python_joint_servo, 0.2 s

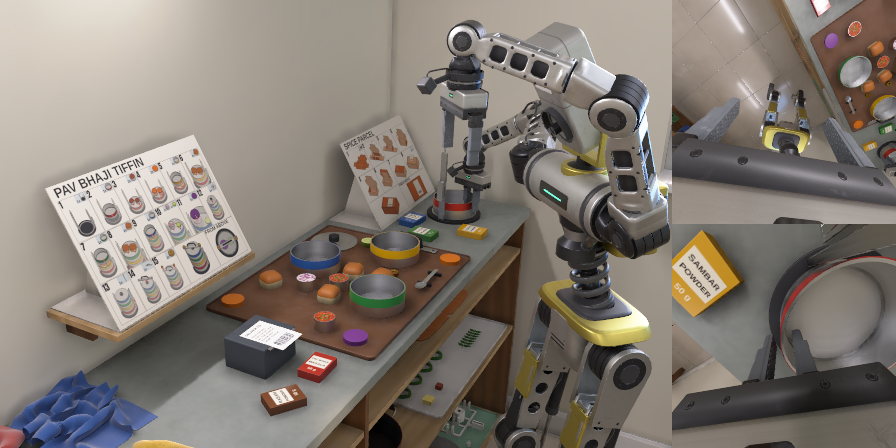R joints 72 130 -112 76 113 -59 -89, -18 -695 48, 0 0 -100, 45 -89 0, 22. L joints 158 13 -130 67 -25 106 -141, 389 110 508, 0 0 -100, 0 -100 0, 110. Torso joints 477. Base. Camera 957 1390 928, -23 -90 -38, -97 25 0
right.servo_j([1.254, 2.261, -1.956, 1.325, 1.971, -1.028, -1.561])
right.gripper.move(0.022)
left.servo_j([2.762, 0.219, -2.276, 1.165, -0.444, 1.852, -2.469])
left.gripper.move(0.110)
torso.move(0.477)
base.move(0.000, 0.000, 0.000)

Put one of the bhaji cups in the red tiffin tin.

right.servo_j([1.208, 2.298, -1.882, 1.358, 1.973, -1.071, -1.554])
left.servo_j([2.763, 0.221, -2.276, 1.168, -0.445, 1.851, -2.470])
